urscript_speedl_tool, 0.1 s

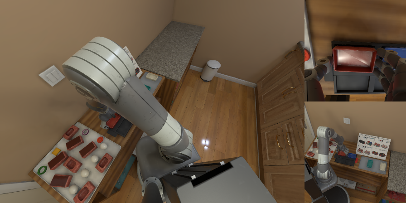R -302 739 321, -5 100 8, 44 -5 90, 107, tips 0 -69 176, 30 62 178, 0 62 178, -30 62 178. Base. Camera 789, 0 84 55, 100 0 0

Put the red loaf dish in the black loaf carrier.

speedl(in_tool([0.012, 0.011, 0.031, 0.16, -0.25, -0.01]), a=5)
rq_move(99)
set_thumb([0.000, 0.000, 0.000])
set_index([0.000, 0.000, 0.000])
set_middle([0.000, 0.000, 0.000])
set_ring([0.000, 0.000, 0.000])
set_base([0.000, 0.000, 0.00])
